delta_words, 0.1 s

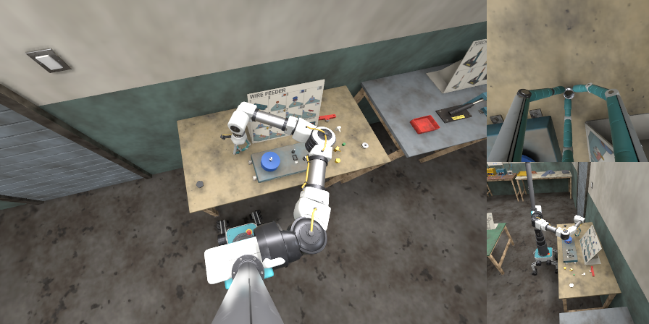R -26 960 444, 0 100 0, 43 0 90, 20, tips 0 -14 200, 16 9 199, -14 8 200. Base. Camera 975, 0 93 36, 100 0 0

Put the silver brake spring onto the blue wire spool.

R right 0 close 16t500507497i492495497m509495496 B500500500
